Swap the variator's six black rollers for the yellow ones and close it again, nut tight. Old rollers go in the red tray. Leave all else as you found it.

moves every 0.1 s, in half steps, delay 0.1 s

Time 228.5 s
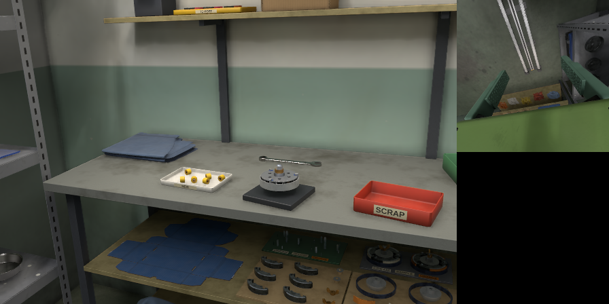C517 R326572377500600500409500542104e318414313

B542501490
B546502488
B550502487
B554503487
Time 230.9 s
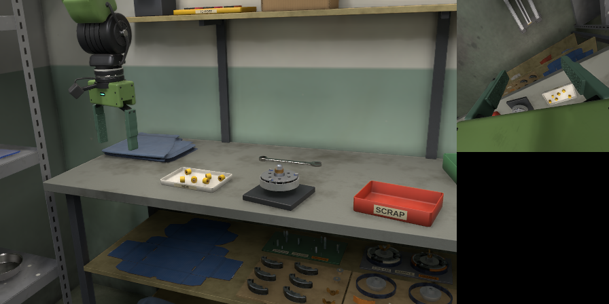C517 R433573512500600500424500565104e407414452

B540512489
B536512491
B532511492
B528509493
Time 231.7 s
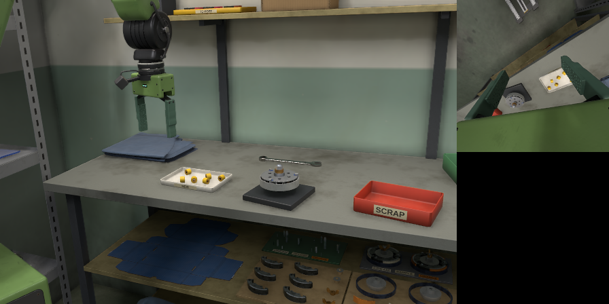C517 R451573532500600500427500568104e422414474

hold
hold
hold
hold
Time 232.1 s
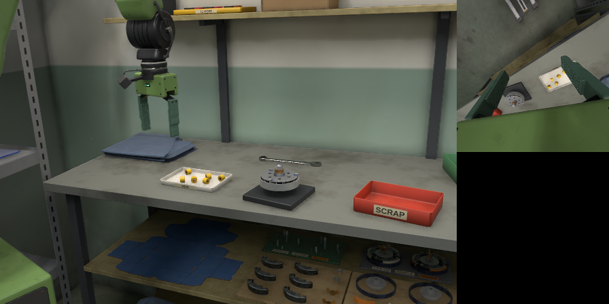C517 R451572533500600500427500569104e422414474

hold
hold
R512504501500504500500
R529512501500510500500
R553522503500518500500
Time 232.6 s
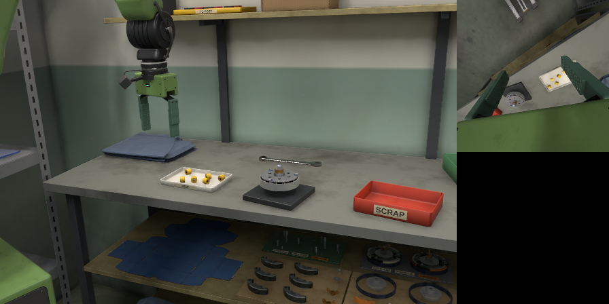C517 R453573533500600500429500570104e425415475

R573528506500526500500
R587532506500532500500
R592534505500532500500
R592534505500532500500
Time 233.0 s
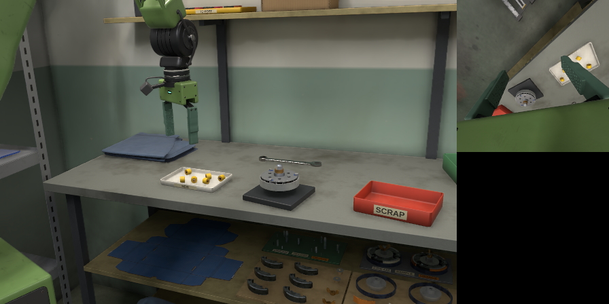C517 R469580534500600500445500583104e438421480

R591536507500532498500
R592536505500532498500
R592534505500534498500
R592534505500534500500
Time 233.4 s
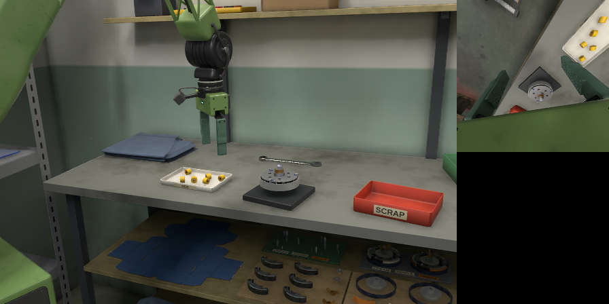C517 R490587536500600500467500594104e452430484

R591536507500532500500
R587534506500530498500
R579530506500528498500
R559522505500522498500
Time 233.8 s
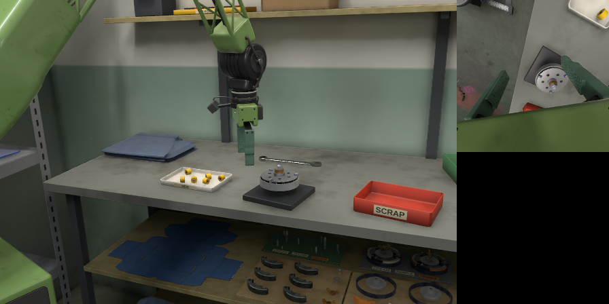C517 R509595537500600500491500600104e466440486

R536514503500512498500
R516506500500506498500
R506500500500502500500
hold
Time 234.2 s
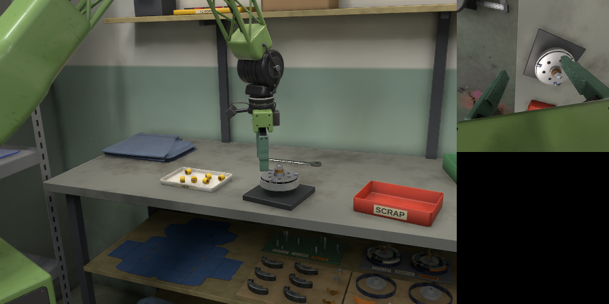C517 R517598538500600500500500600104e469442487

hold
hold
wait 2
R503504505500510500460
R508506508500522500460
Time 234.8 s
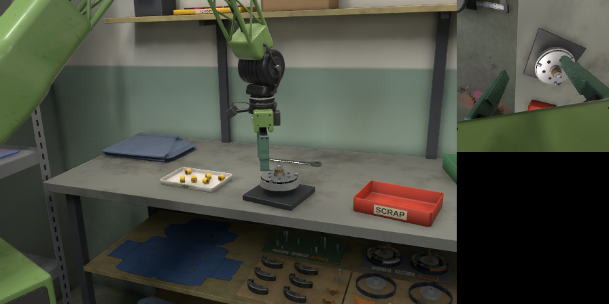C517 R517598538500600500501500600104e469443487

R514508512500530500460
R514508512500532500460
R513510514500534500460
R515508514500534500464
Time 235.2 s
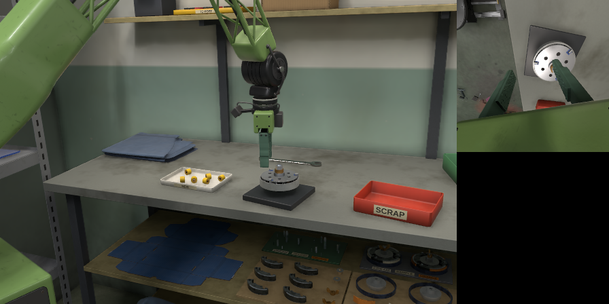C517 R519599540500600500524500597057e471445489

R515508514500534500500
R515508514500534498500
R515508514500534498500
R513508514500534500500
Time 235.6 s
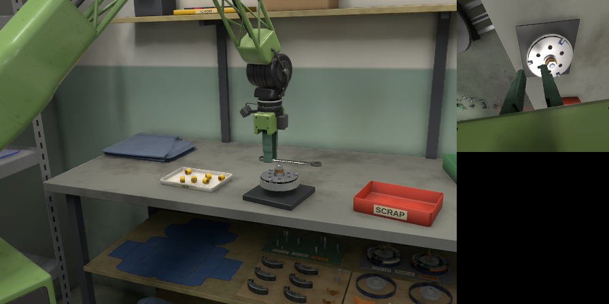C517 R523601544500600500549500587028e473448491

R513510514500534500500
R515508514500534500500
R515508514500534500500
R515508514500534500500
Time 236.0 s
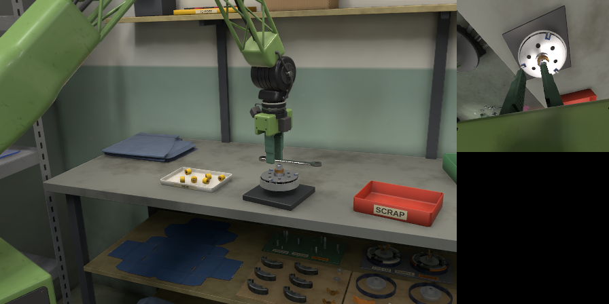C517 R526603547500600500570500571028e475452493

R513510514500534500500
R514508512500534500500
R514506512500530498500
R510506511500524498500
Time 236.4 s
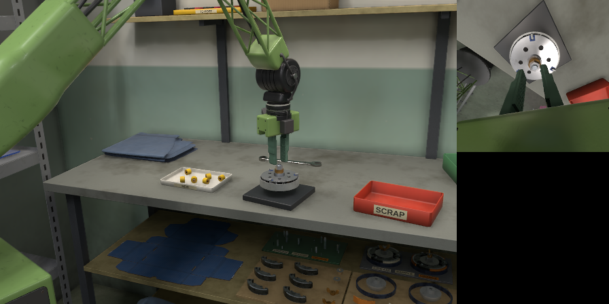C517 R529605550500600500586500551028e477455495

R505504505500514500500
hold
hold
hold
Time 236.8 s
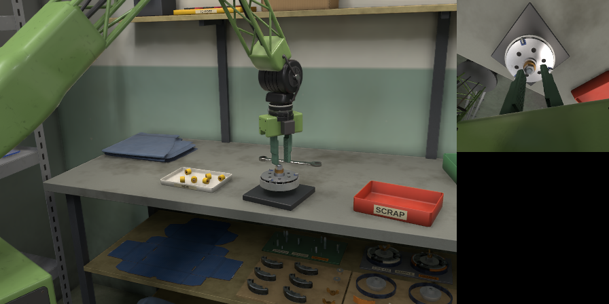C517 R530605551500600500590500543028e477455495

hold
R494502499
R488504497
R490508498
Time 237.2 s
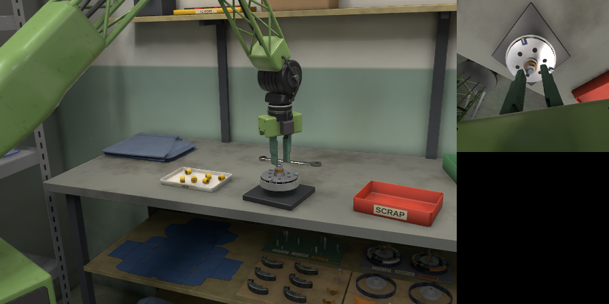C517 R528606550500600500590500543028e477455495

R496512499
R500516500
R502514500
R502508500
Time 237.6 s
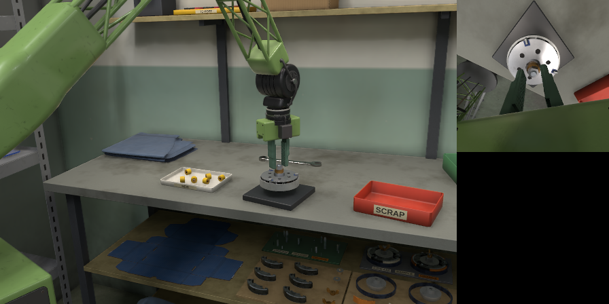C517 R528609550500600500590500543028e478457496

R500504500
R498502500500500500472
hold
hold
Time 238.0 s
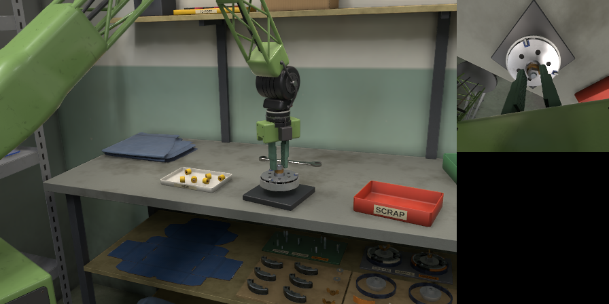C517 R528610550500600500590500543018e478457497

hold
hold
hold
hold
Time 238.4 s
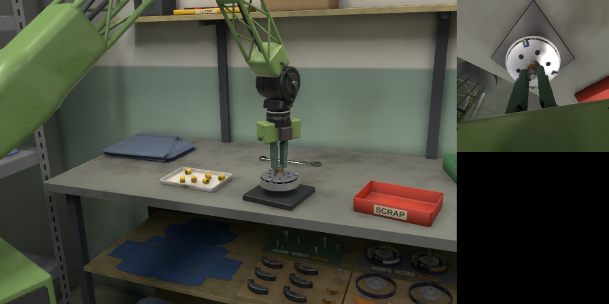C517 R528610550500600500590500543017e478457497

hold
R500498500500476500500
R500500500500450500500
R500500500500440500500
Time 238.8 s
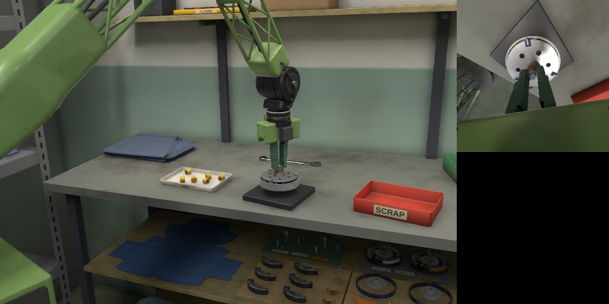C517 R528610550500600500581500559017e478457497

R500500500500444500500
R500500500500466500500
hold
hold
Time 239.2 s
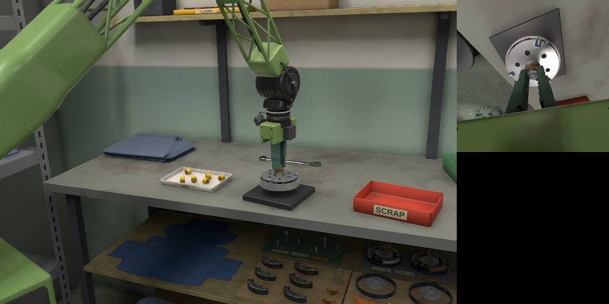C517 R528610550500600500562500578017e478457497

R500500500500466500500
R500500500500432500500
R500500500500422500500
R500500500500420500500
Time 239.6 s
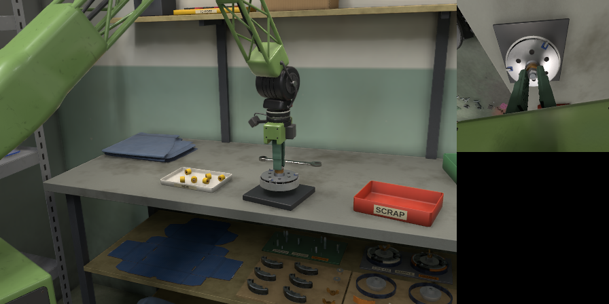C517 R528610550500600500526500597017e478457497

R500498500500420500500
R500498500500420500500
R500498500500420502500
R500498500500420502500
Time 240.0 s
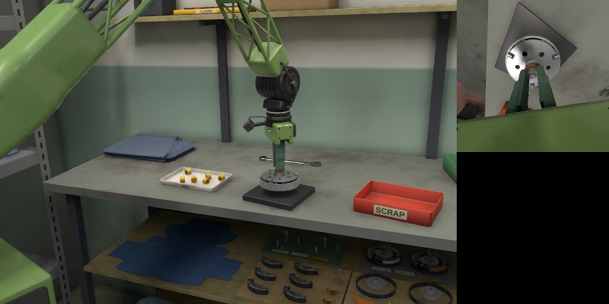C517 R528609550500600500465500594017e478457496

R500498502500420500500
R500498502500420500500
R500498502500420500500
R500498502500420500500
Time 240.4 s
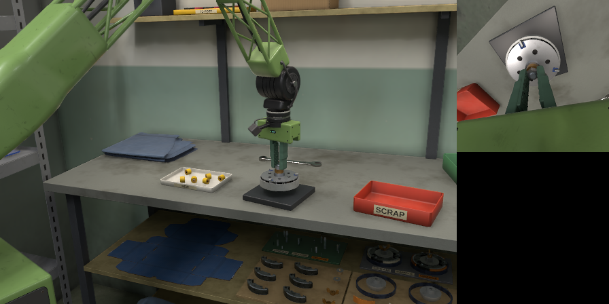C517 R528609550500600500417500556017e478457496

R500498502500420500500
R500498502500420500500
R500498502500418500500
R500496502500418500500
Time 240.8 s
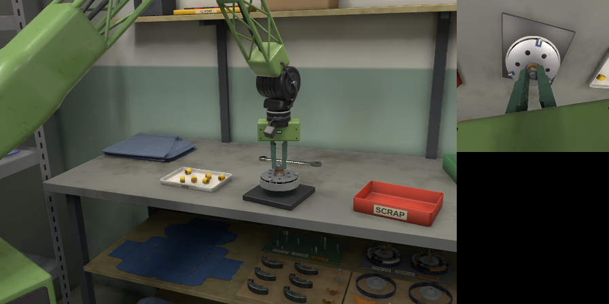C517 R528609550500600500400500498017e478457496

R500496502500420500500
R500496502500420500500
R500496502500420500500
R498496501500420500500
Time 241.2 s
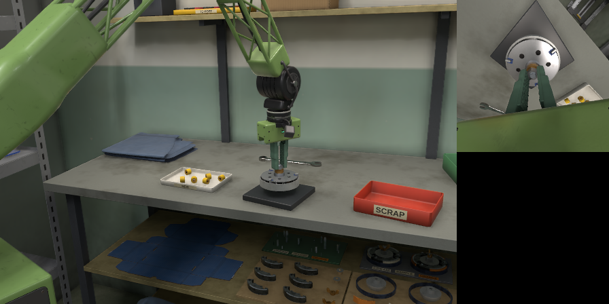C517 R528609550500600500420500440017e478457496

R498496501500420500500
R498496501500420500500
R498496501500420500500
R498496501500420500500
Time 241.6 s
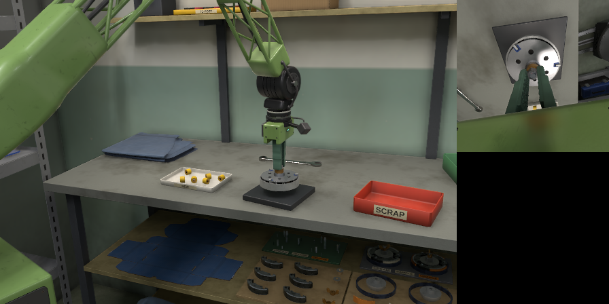C517 R528609550500600500469500405017e478457496

R498496501500420500500
R498496501500420500500
R498496501500420500500
R498494500500420500500
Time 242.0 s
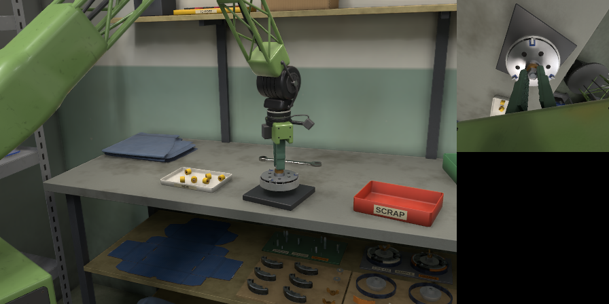C517 R528609550500600500530500405017e478457496

R498494500500434500500
R498494500500468500500
R498494501500492500500
hold
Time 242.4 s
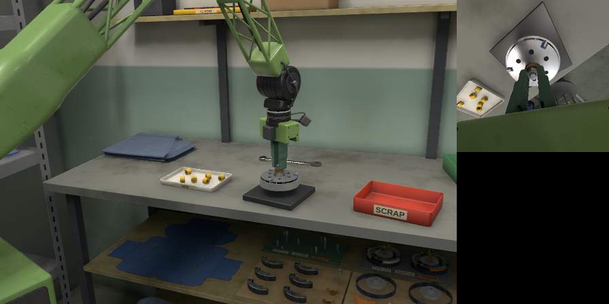C517 R528609550500600500557500418017e478457496

hold
R498494500500502500510
R498494500500502500508
hold
hold
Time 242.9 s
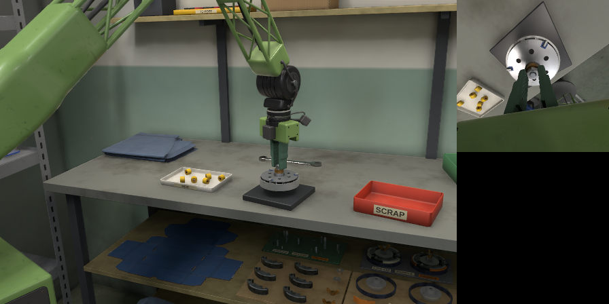C517 R528608550500600500557500418025e477456496

R500502500500516500500
R500502500500548500500
R500502500500572500500
R500500500500580500500
